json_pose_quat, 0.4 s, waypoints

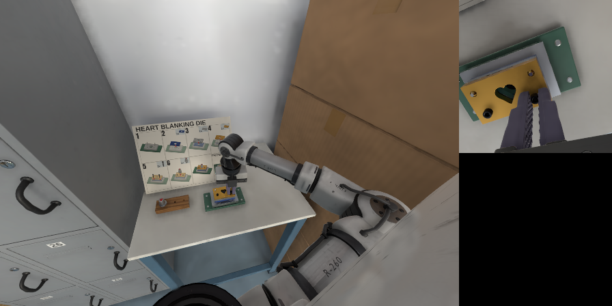R 586 -226 69, 1 0 -100, -38 -92 0, 9. Base. Camera 246 -40 576, 69 -36 -63, -47 -89 0
{"arm": {"position": [0.586, -0.226, 0.069], "rotation": [0.001, 0.981, -0.195, 0.003], "gripper": 0.009}, "base": [0.000, 0.000, 0.000]}

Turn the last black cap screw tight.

{"arm": {"position": [0.588, -0.227, 0.070], "rotation": [-0.003, 0.790, -0.613, 0.004], "gripper": 0.000}}
